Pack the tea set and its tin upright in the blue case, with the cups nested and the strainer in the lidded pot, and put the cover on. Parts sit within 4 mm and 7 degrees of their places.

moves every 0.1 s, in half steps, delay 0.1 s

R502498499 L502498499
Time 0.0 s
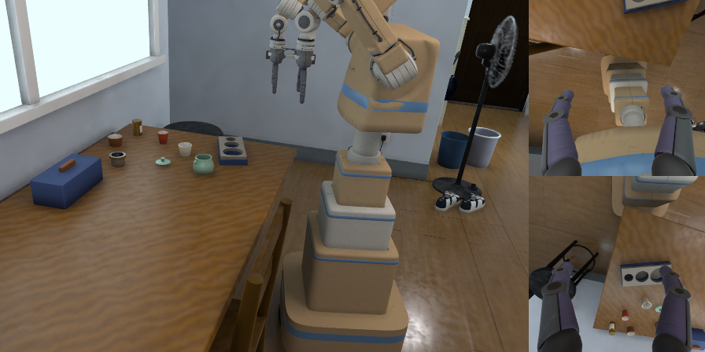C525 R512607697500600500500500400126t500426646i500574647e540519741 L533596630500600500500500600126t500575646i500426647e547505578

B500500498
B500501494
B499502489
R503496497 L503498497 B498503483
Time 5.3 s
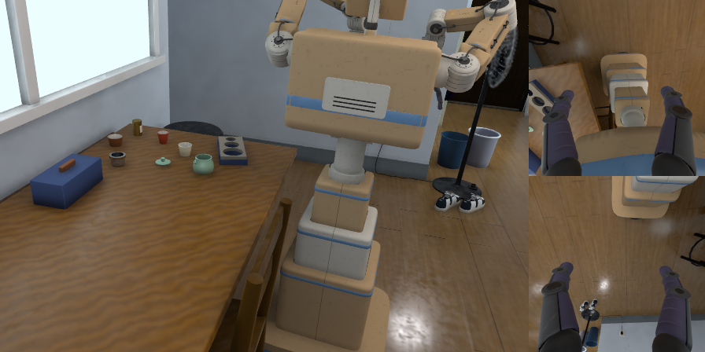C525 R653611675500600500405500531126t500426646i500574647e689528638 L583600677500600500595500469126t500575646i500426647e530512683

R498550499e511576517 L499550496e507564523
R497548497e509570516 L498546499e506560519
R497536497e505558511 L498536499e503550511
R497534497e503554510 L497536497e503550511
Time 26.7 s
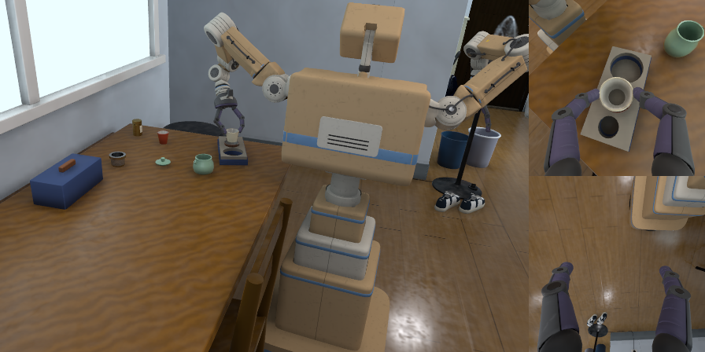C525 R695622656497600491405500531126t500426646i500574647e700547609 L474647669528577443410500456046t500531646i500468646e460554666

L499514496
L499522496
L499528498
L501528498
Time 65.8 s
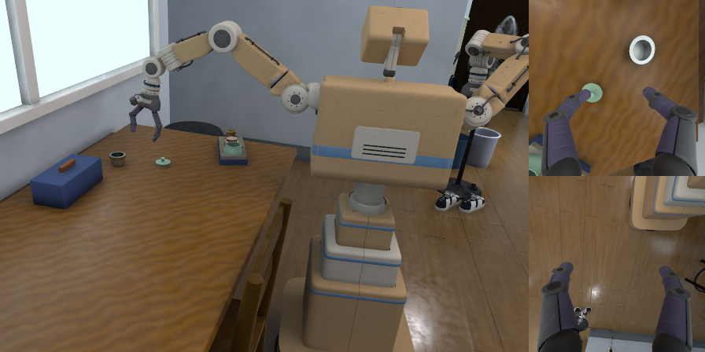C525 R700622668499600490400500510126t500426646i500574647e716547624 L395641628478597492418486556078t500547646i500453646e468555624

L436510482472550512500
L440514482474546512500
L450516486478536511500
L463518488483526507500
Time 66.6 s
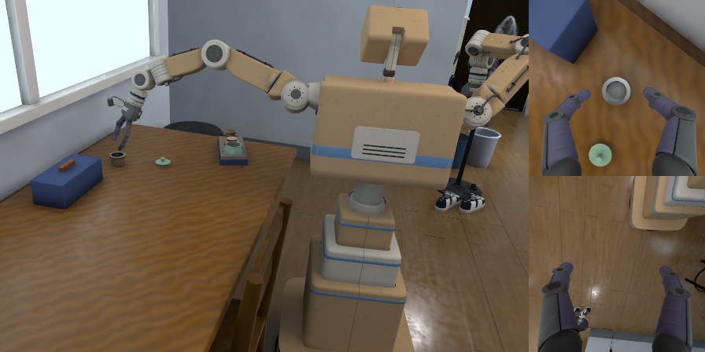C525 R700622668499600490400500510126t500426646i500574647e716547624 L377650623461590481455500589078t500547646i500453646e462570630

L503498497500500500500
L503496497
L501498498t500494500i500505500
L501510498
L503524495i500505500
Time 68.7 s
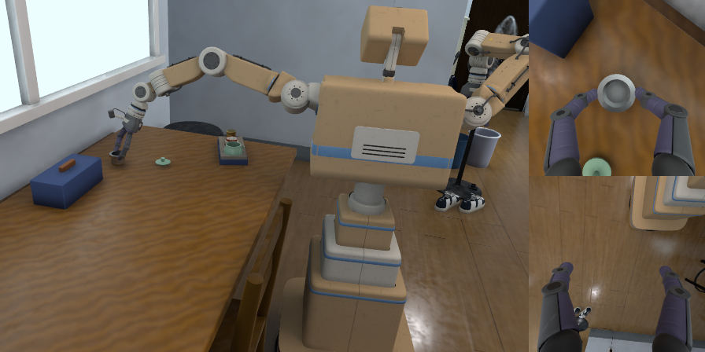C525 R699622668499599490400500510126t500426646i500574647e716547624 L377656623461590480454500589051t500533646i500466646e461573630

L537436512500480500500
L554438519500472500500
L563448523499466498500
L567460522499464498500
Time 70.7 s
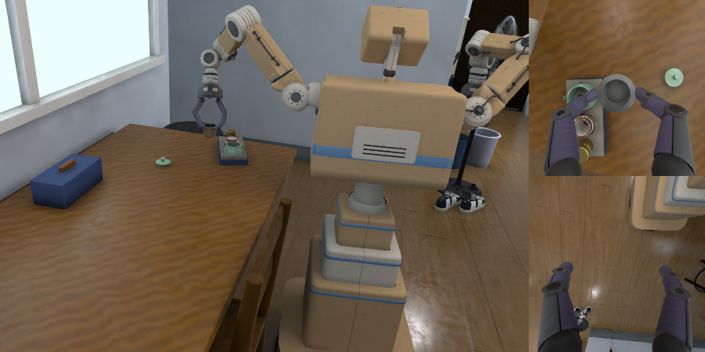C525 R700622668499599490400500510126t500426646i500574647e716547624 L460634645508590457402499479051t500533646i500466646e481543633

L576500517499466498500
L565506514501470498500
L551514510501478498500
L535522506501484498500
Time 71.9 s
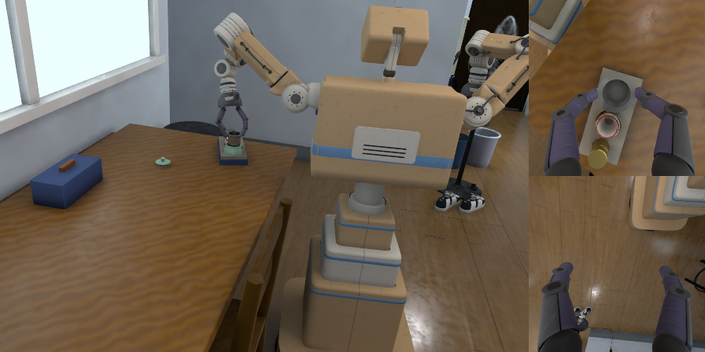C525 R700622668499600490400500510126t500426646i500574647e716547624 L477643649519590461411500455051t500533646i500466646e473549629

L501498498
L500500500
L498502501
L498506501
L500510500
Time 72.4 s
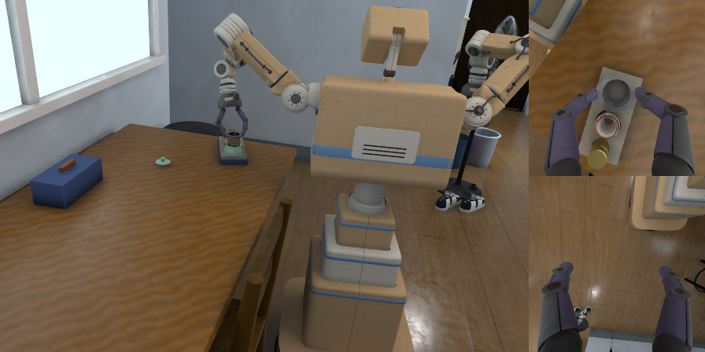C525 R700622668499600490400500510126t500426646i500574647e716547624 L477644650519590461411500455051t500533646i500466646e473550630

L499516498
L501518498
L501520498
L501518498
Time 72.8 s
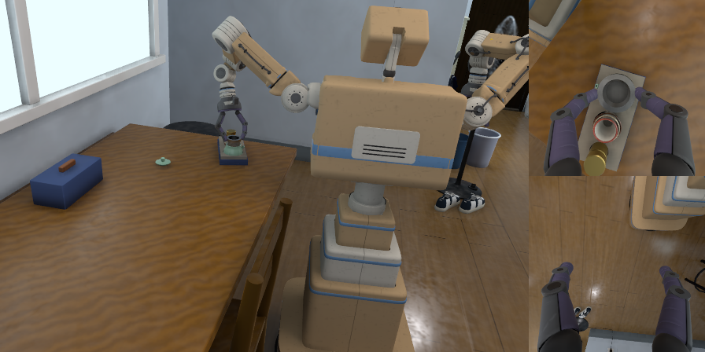C525 R700622668499600490400500510126t500426646i500574647e716547624 L477648650519590461410500455051t500533646i500466646e471553631

L501518498
L499514498
L499506498
L501500498
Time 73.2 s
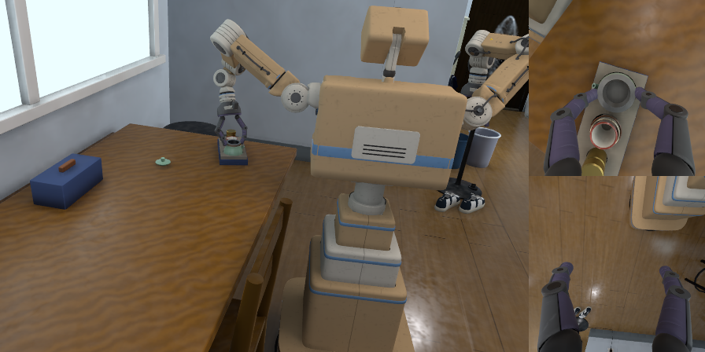C525 R700622668499600490400500510126t500426646i500574647e716547624 L476652650519590461411500455051t500533646i500466646e470555632

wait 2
Lt500489498i500515497
Lt500496499i500505499
Lt500501500i500499500
Lt500503500i500497500
Lt500505500i500495500
Lt500509500i500491500
Li500494500
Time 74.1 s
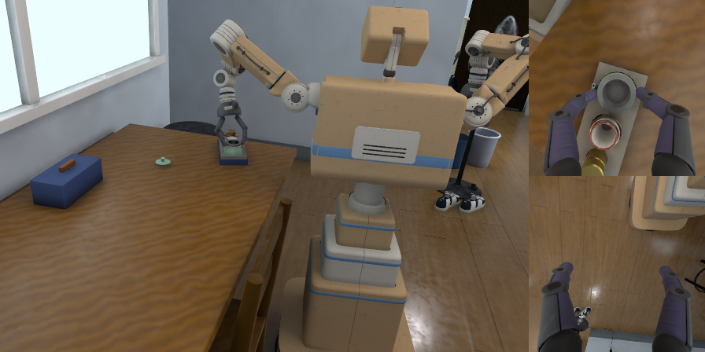C525 R700622668499599490400500510126t500426646i500574647e716547624 L477652650519590461410500455059t500538646i500462646e470555632

Lt500504500
hold
hold
L499474496t500488500i500512500
L493454496500502500500
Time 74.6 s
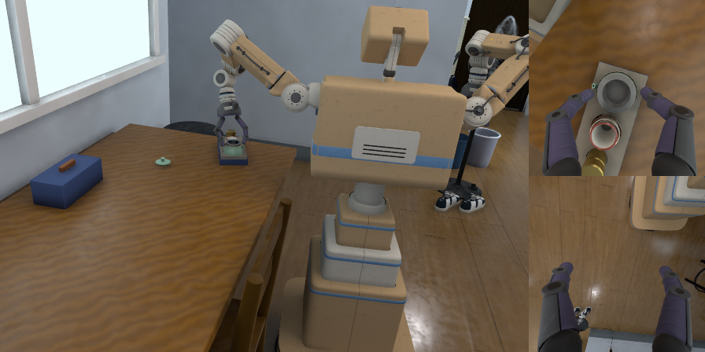C525 R700622668499599490400500510126t500426646i500574647e716547624 L477651650519590461411500455069t500543646i500457646e470554631

L476454490502508499500t500488500i500512500
L459466483502516499500t500498500i500503500
L441478478504526501500t500494499i500509498
L430486475506532500500t500499500i500502500
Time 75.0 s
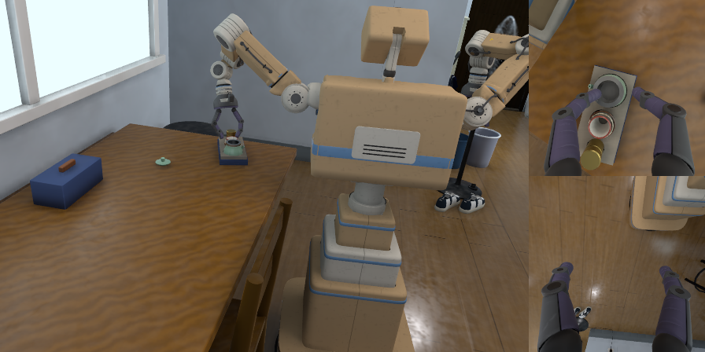C525 R700622668499600490400500510126t500426646i500574647e716547624 L470643648516591461407501463046t500531646i500469647e474549629

L430494475504534501500t500493499i500509498
L432498476503536503500t500498501i500501501
L435502478503538503500t500496499i500506499
L437502477503538503500t500501500i500498501
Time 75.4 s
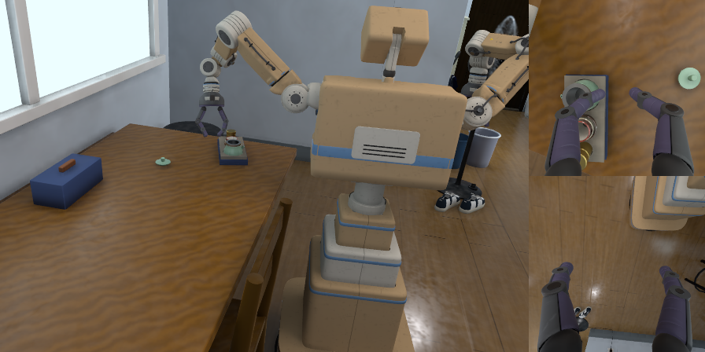C525 R700622668499599490400500510126t500426646i500574647e716547624 L454643643506592461401502489034t500526646i500475646e475547629

L441502478501536504500t500501500
L439502479501536502500
L439504479499536502500
L439506477499536502500
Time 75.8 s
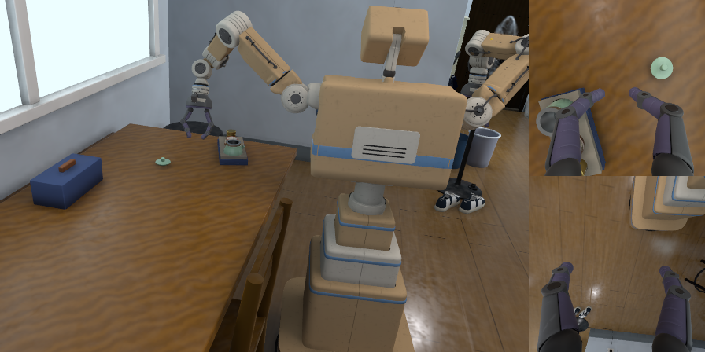C525 R700622668499600490400500510126t500426646i500574647e716547624 L440644638495592462401501516036t500527646i500474646e474548629

L437506477497536503500
L434508476497536503500
L435512478497532503500
L442514480497528503500
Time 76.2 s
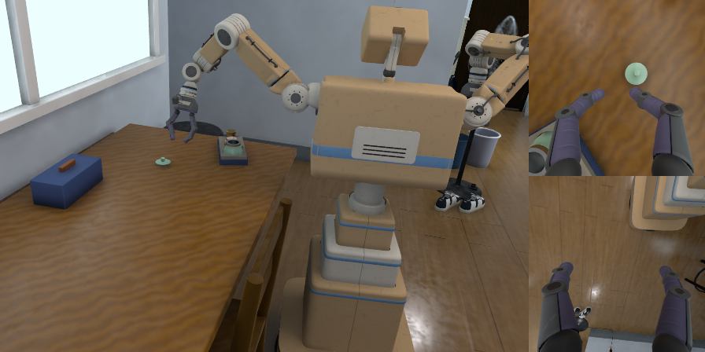C525 R700622668499600490400500510126t500426646i500574647e716547624 L425646634484591463409501541036t500527646i500474646e472551629

L453516483497522503500
L467518487499514502500
L481522491499508502500
L493522496
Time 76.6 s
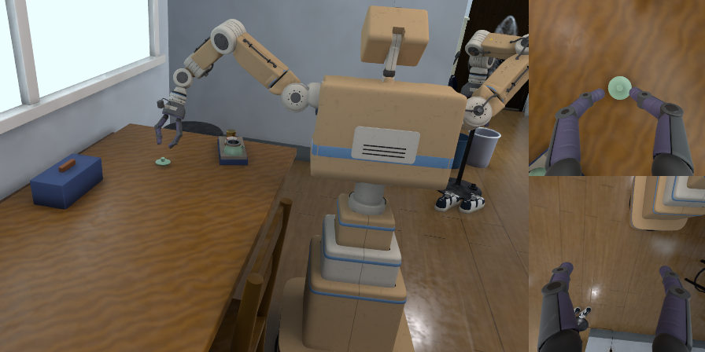C525 R700622668499600490400500510126t500426646i500574647e716547624 L416651631478590463416501554036t500527646i500474646e469555630

L499512498
hold
hold
hold
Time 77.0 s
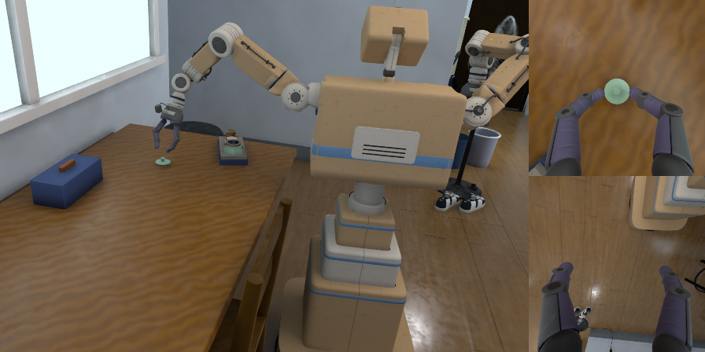C525 R700622668499600490400500510126t500426646i500574647e716547624 L415653630477590463416501554036t500527646i500474646e469556630

hold
hold
L501512498t500496500i500504500
L503526495
L503532495t500496500i500505500
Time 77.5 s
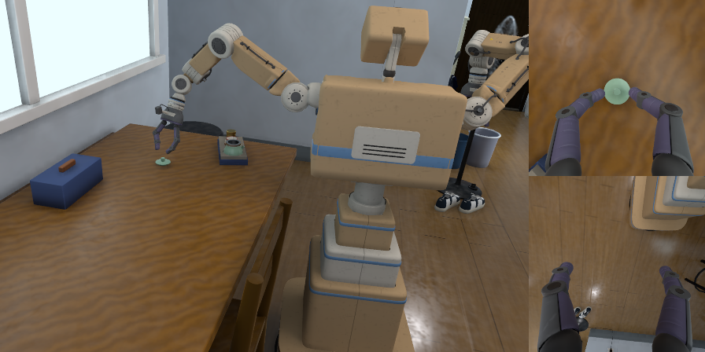C525 R700622668499600490400500510126t500426646i500574647e716547624 L415657630477590463416501554031t500524646i500476646e468558630

L501530498t500496500i500504500
L502524499t500496500i500504500
L504522499t500496500i500504500
L501512498t500496500i500504500
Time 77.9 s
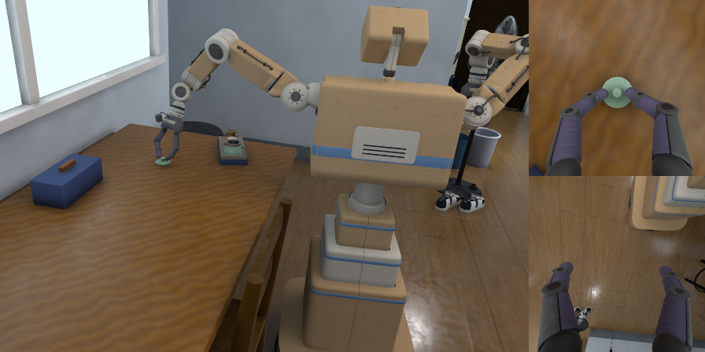C525 R700622668499600490400500510126t500426646i500574647e716547624 L415663630477590463416501554022t500519646i500481646e466562631

Lt500496500i500504500
Lt500496500i500504500
Lt500496500i500505500
L501498498t500496500i500505500
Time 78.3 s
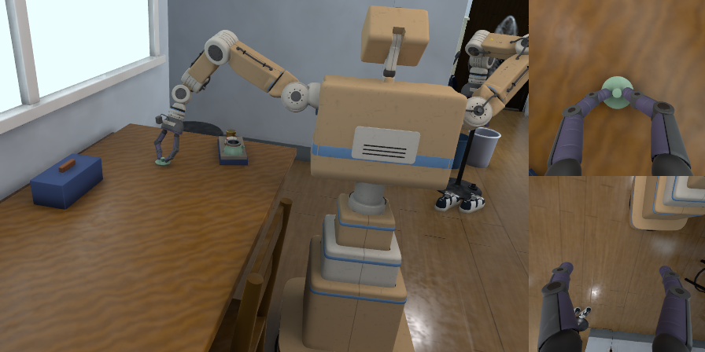C525 R700622668499600490400500510126t500426646i500574647e716547624 L415663630477590463416500554015t500515646i500484647e465562631

Lt500499500i500501500
Lt500496498i500507497
Lt500492496i500512495
L501496498t500490496i500515494
L503478497
L506456498501498502500t500493498i500509497
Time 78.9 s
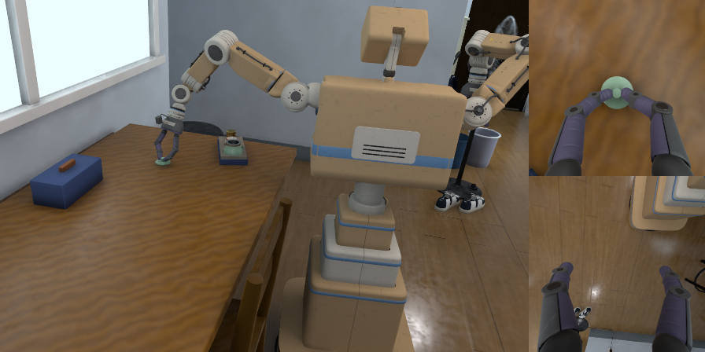C525 R699622669499599490400500510126t500426646i500574647e716547624 L415662630477590463416501554010t500513645i500487646e466561631

L518438505501490502500t500496499i500504499e526458505
L534432509500484500500
L555434515500478500500i500506498
L571442521500472500500t500494498i500508497
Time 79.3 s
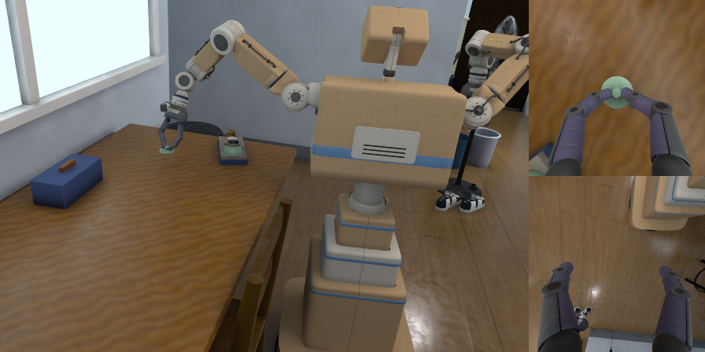C525 R700622669499600490400500510126t500426646i500574647e716547624 L422649632480590461411499545011t500514646i500486646e472552631

L584454523499466498500t500493497i500510496
L594464528499464498500i500511495
L598474529499462498500t500492496i500513494e508490500
L598478529501462498500t500491496i500514494
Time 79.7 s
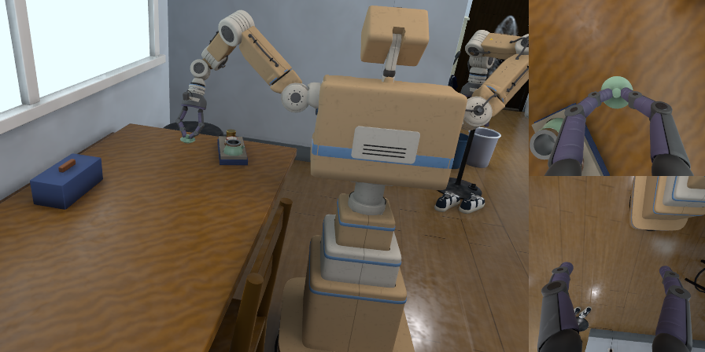C525 R700622669499599490400500510126t500426646i500574647e716547624 L442641639490590457402499520010t500513646i500487646e477546631

L600482528501462498500
L600484528499462498500t500490496
L597486530499466498500
L587490526499472498500
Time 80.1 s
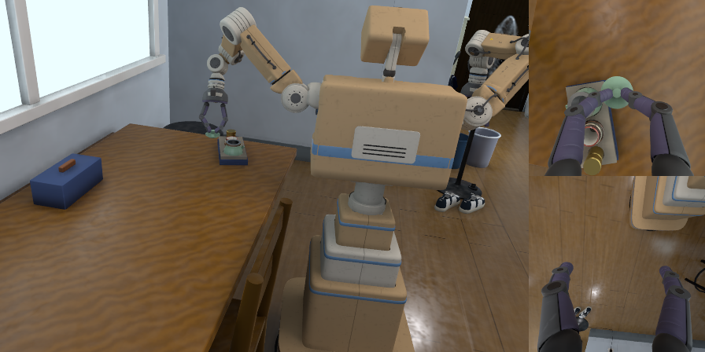C525 R700622669499600490400500510126t500426646i500574647e716547624 L463638645502590457400499494009t500513645i500487646e478544630

L575496519499478498500
L559504516501484498500
L539514511501488498500
L525522505501492498500t500492497i500512496
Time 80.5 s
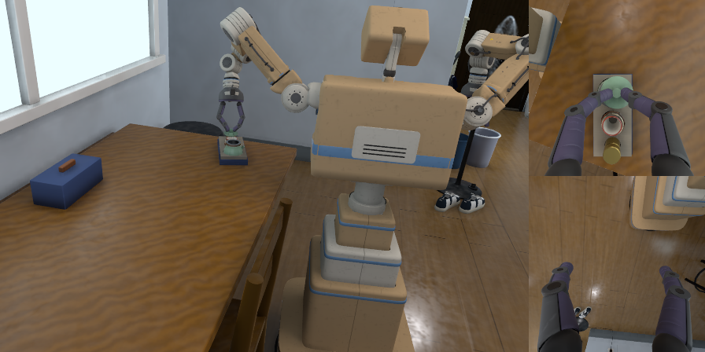C525 R700622668499600490400500510126t500426646i500574647e716547624 L476639649507590457402499481009t500513645i500487646e477546631

L511524503t500493497i500510496
L504520499t500496499i500505499
L501512498i500505498
hold
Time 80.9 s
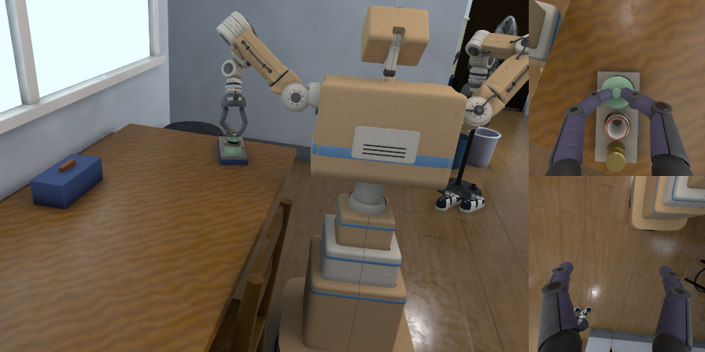C525 R700622668499600490400500510126t500426646i500574647e716547624 L477644650509590458402500480010t500513646i500486646e475549632

hold
hold
L498500501499500498500
L497502503
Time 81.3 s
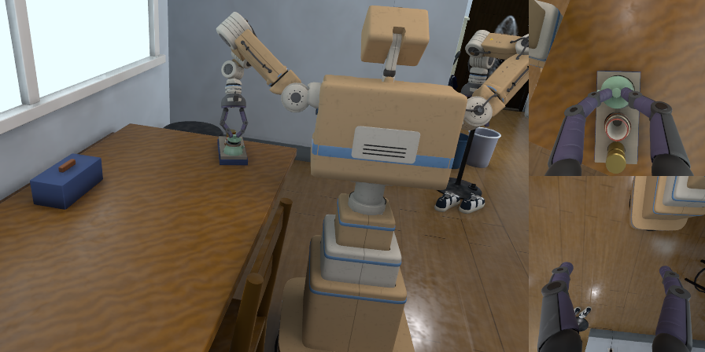C525 R700622668499600490400500510126t500426646i500574647e716547624 L477644650509590458402501480011t500513646i500486646e475549633

L498504501
L500506500
L501508498
L501508498
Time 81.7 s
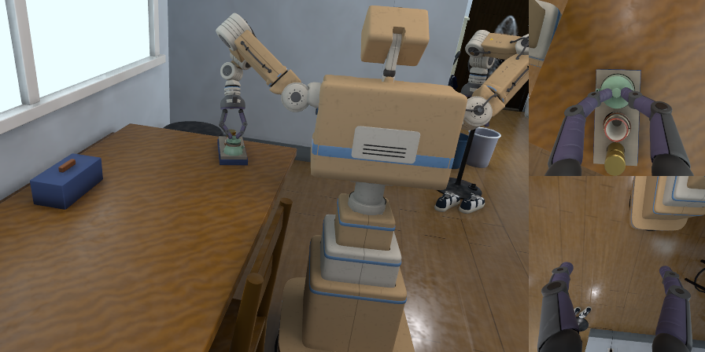C525 R700622668499600490400500510126t500426646i500574647e716547624 L477646650510590458402501480011t500513646i500486646e474550634

L499504498
L499500498
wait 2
Lt500498499i500503499
Lt500499500i500501500
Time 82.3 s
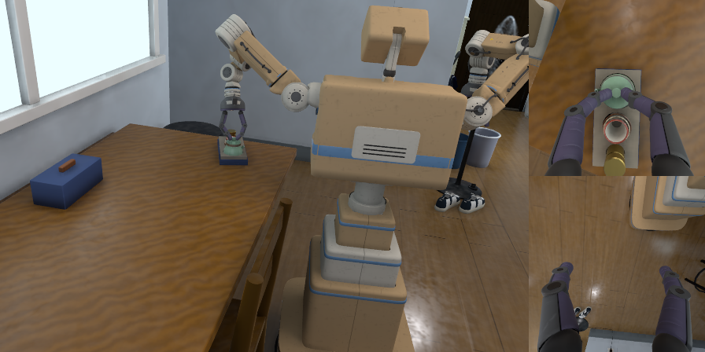C525 R700622668499600490400500510126t500426646i500574647e716547624 L477647650509590458402501480012t500514646i500486646e474551634

Lt500502500i500498500
Lt500504500i500496500
Lt500505500i500495500
Lt500505500
Li500498500
Li500499500
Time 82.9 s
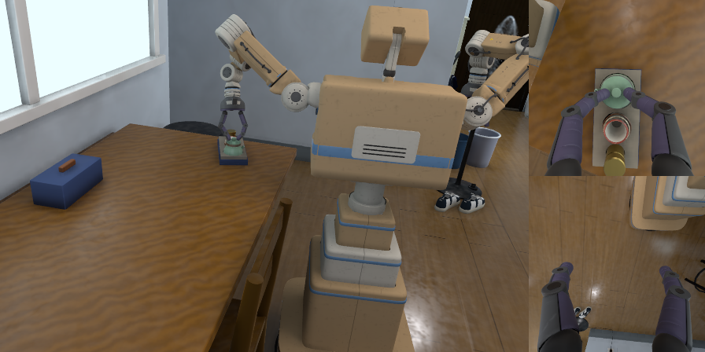C525 R700622668499599490400500510126t500426646i500574647e716547624 L477647650509590458402501480022t500519646i500481646e474551634

hold
hold
L499474496t500512500i500488500
L493452492500502500500t500524500i500476500
L480450481502508501500t500532500i500468500
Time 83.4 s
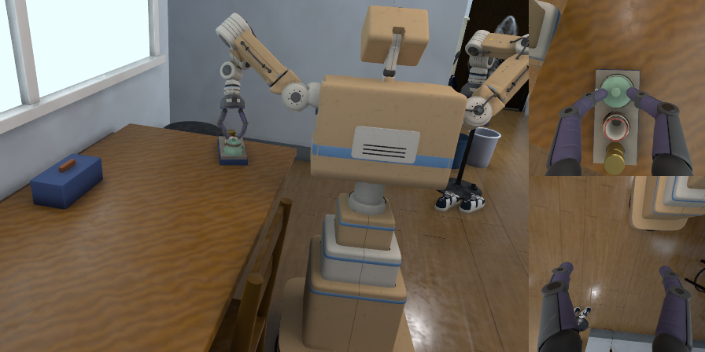C525 R700622669499599490400500510126t500426646i500574647e716547624 L476642650509590458402501481044t500531646i500471647e475548632

L462458470507514502500i500475500
L441464457509522502500
L428470447509530503500
L422474442508534506500
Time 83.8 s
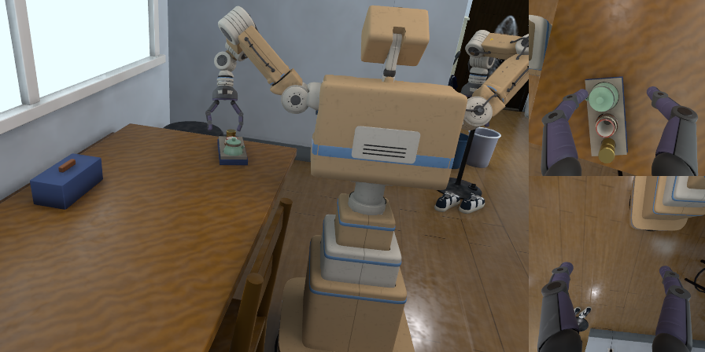C525 R700622668499599490400500510126t500426646i500574647e716547624 L464635642502593463400501496091t500554646i500447647e477542620

L425480443509534508500
L427484445509536508500
L430486446507536508500
L431488450505536509500
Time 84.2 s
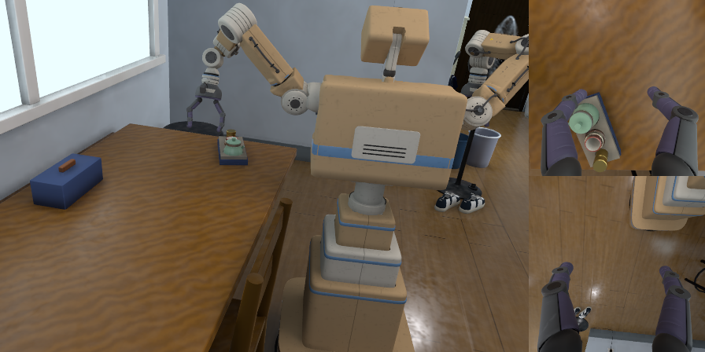C525 R700622668499599490400500510126t500426646i500574647e716547624 L448631630489595470403496522092t500554646i500446647e478540607

L434490453503538511500e501506448
L436492454503536511500e500510446
L436494452503536511500e499516442
L438494454502536512500e497520442
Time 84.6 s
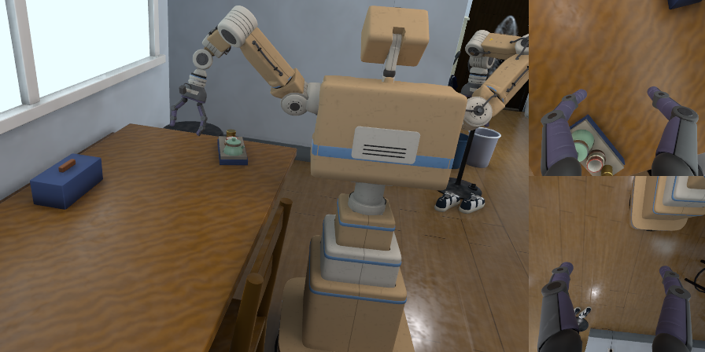C525 R700622668499599490400500510126t500426646i500574647e716547624 L433630620476595478413488547092t500554646i500446647e479542595

L441494455500536513500e500518446
L441494455498536515500e500524444
L441494457498534515500e500528446
L439494456498534515500e503530447
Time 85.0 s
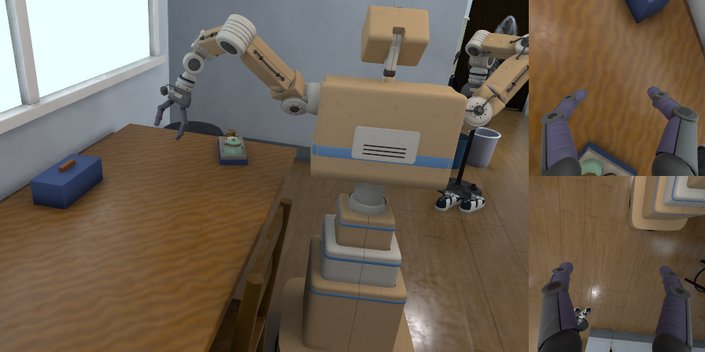C525 R700622668499599490400500510126t500426646i500574647e716547624 L419630611463592486429481568092t500554646i500446647e479547582

L439494456496534516500e500542444
L441494457494534516500e494556439
L441494455493534517500e492570438
L441494455493532517500e494576443
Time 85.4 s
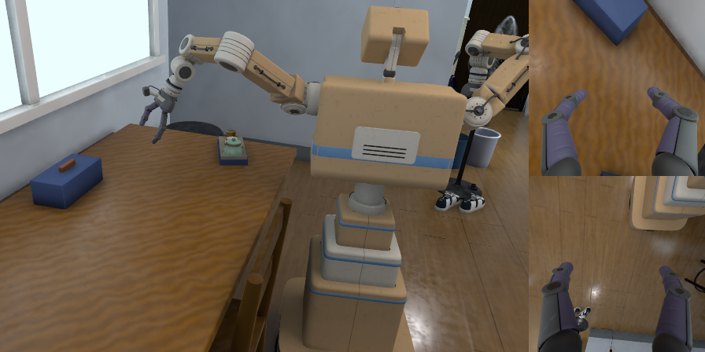C525 R700622668499599490400500510126t500426646i500574647e716547624 L406629602450587494451477584092t500554646i500446647e478559569

L438496454491532517500e494582452
L438496454489532520500e496582459
L438496454489532520500e497580468
L436496452489530520500e499572475
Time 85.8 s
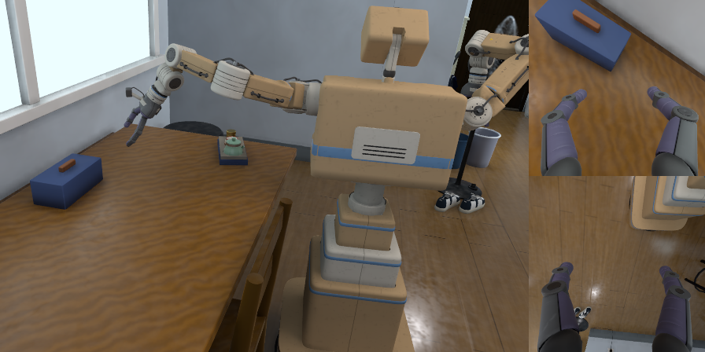C525 R700622668499599490400500510126t500426646i500574647e716547624 L392628592439579502476479595092t500554646i500446647e477576560

L433498449487530520500e501560483
L430498448486528523500e498538492
L428500447486528523500e498520499
L425500445486526523500e492508507
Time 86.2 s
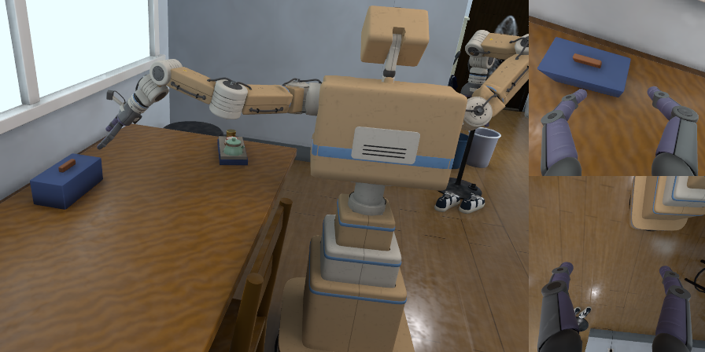C525 R700622668499599490400500510126t500426646i500574647e716547624 L376629581430570509499486599092t500554646i500446647e476585559

L423502446486524523500e479496521
L431504452487520520500e475494528
L439506458489516518500e471502536
L455508470491512513500e471510536
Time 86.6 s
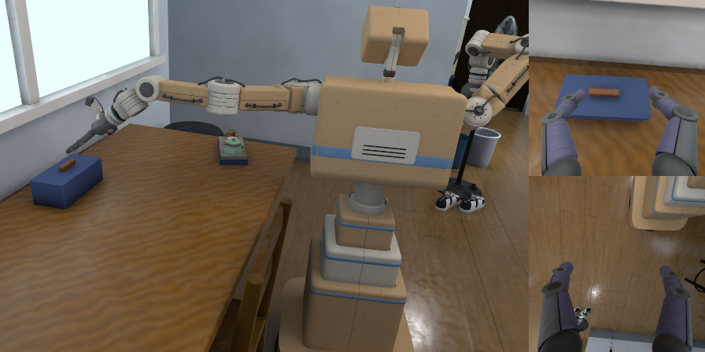C525 R700622668499600490400500510126t500426646i500574647e716547624 L361631571422561515515496599092t500554646i500446647e471585565

L468512478495508510500e476516530
L481516487496504507500e486516517
L494520493e492512509
L499512498
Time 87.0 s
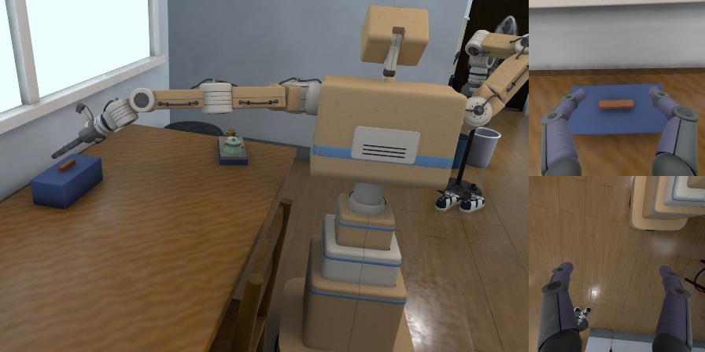C525 R700622668499600490400500510126t500426646i500574647e716547624 L356636568420558516520500598092t500554646i500446647e467588569

hold
hold
hold
hold
L503512497t500492500i500504500
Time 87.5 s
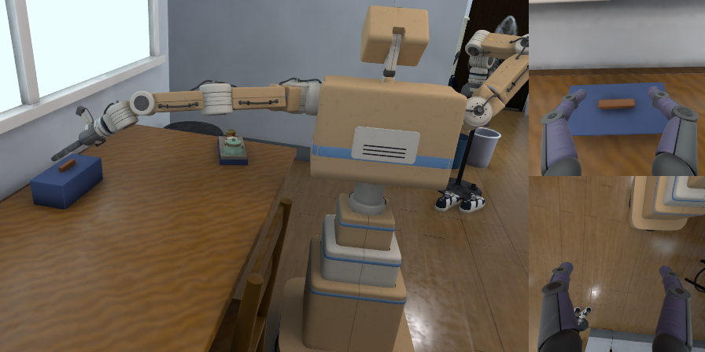C525 R700622668499600490400500510126t500426646i500574647e716547624 L356636568420558516519500598092t500554646i500446647e467589569

L503526495
L503532495i500505500e500514500
L503530497t500499500i500505500e497508503
L503524497i500505500
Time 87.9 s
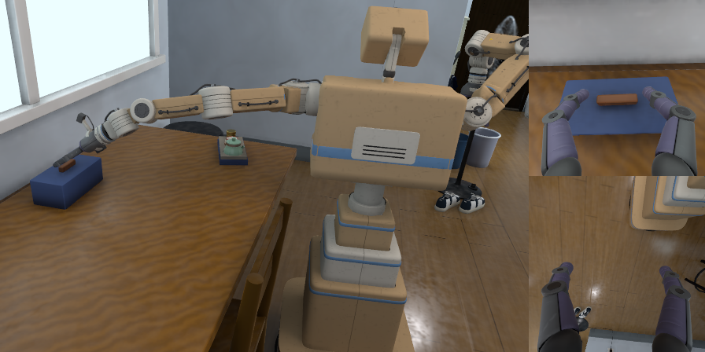C525 R699622668499599490400500510126t500426646i500574647e716547624 L356643567420558516519500598079t500547646i500451647e467591569

L502520499i500505500
L502512499t500498500i500505500
Lt500497500i500505500
Lt500497500i500505500
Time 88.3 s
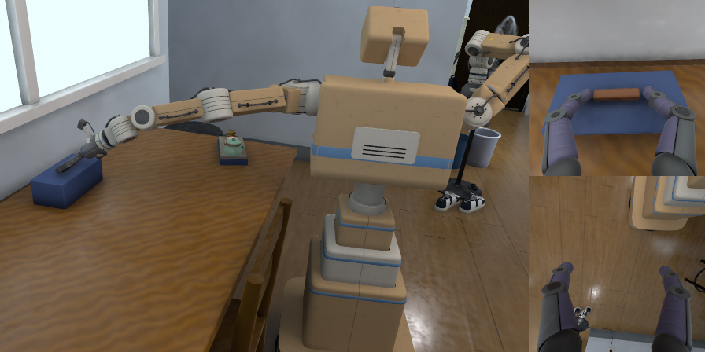C525 R700622668499600490400500510126t500426646i500574647e716547624 L356646567420558516519500598073t500546646i500457647e467593570

Lt500497500i500505500
Lt500497500i500499500
Lt500496500i500499500
Lt500495500i500509499
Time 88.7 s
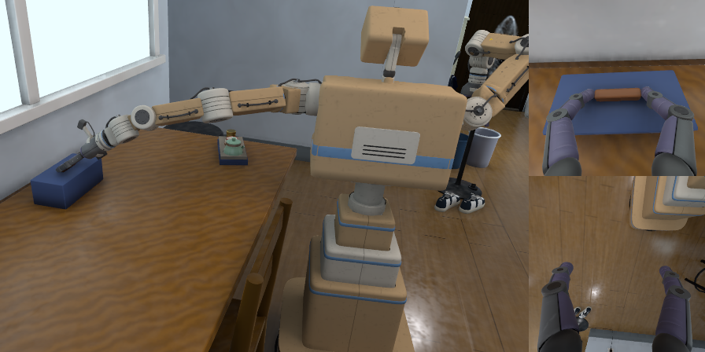C525 R700622668499600490400500510126t500426646i500574647e716547624 L356646567420558516519500598069t500543646i500458647e467593570

Lt500484498i500527495
Lt500474494i500541488
Lt500470493i500542486
L503496497t500468492i500543485
Li500544485
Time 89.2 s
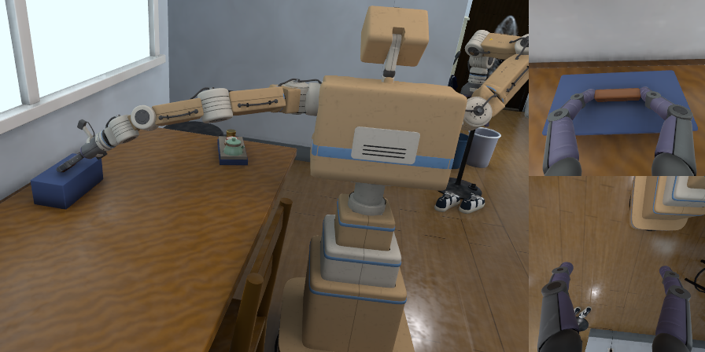C525 R700622668499600490400500510126t500426646i500574647e716547624 L356646567420558516519500598063t500541646i500461646e467593569

hold
hold
L501476498500498500500
L501456496500494500500
L497440490500484500500e500446506
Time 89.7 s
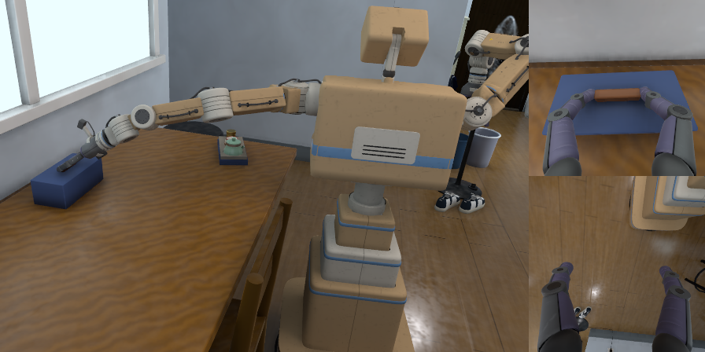C525 R699622668499600490400500510126t500426646i500574647e716547624 L356643567420558515518500598063t500541646i500461646e467590569

L492434486500472500500e495440518
L493440485500466500500
L497454484501464502500
L501462483500462500500
